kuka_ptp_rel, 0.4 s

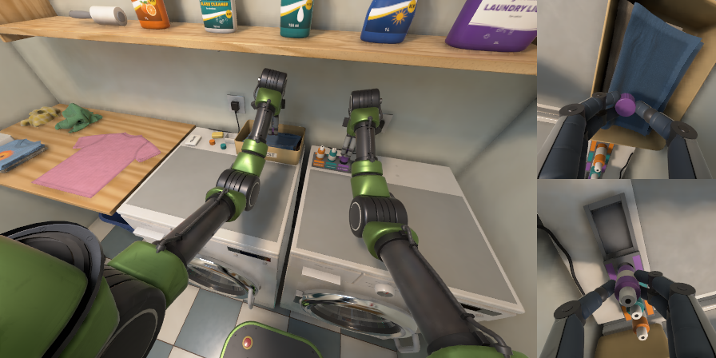R joints -10 62 58 -14 -84 -162, 798 -116 86, -4 -1 -100, -98 18 4, 20, tips 0 -20 145, 12 18 147, -12 16 146. L joints -4 61 68 -11 -85 -167, 804 194 127, 6 1 -100, 98 21 6, 16, tips 0 18 145, 12 -16 146, -12 -15 146. Torso joints 427. Base. Camera 113 22 583, 66 19 -73, 27 -96 0

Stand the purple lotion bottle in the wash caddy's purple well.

R: PTP_REL {A1 0.01, A2 -0.46, A3 -0.34, A4 -0.01, A5 0.78, A6 0.18}
R: GRIP(5.7)
L: GRIP(1.6)
